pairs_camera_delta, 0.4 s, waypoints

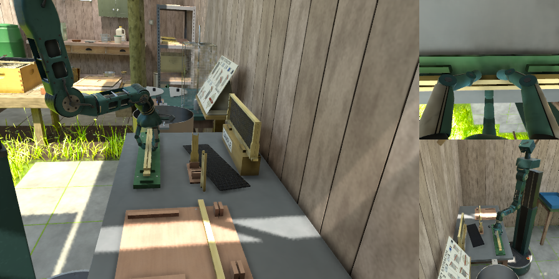R -249 26 1228, -5 93 37, -36 32 -88, 33, tips 0 -26 152, 22 13 153, -21 12 154. Base. Camera 554, 5 -92 -38

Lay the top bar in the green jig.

position x=+0 y=+9 z=+4 rotation rx=-0.3 ry=+0.1 rz=-0.4 grip=-15 thumb thumb_x=+0 thumb_y=+5 thumb_z=-2 index index_x=-6 index_y=-4 index_z=-2 middle middle_x=+13 middle_y=-7 middle_z=-6 | base forward=+0 left=+0 turn_left=+0.0
